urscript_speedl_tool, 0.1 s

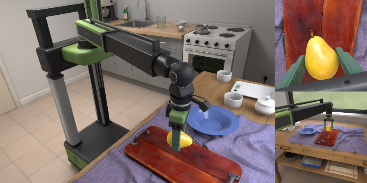R 115 505 540, 0 100 0, -40 0 -92, 66. Camera 614, -3 48 87, 100 6 0

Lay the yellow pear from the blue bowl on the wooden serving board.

speedl(in_tool([-0.002, 0.002, 0.014, 0.00, 0.00, 0.00]), a=5)
rq_move(107)
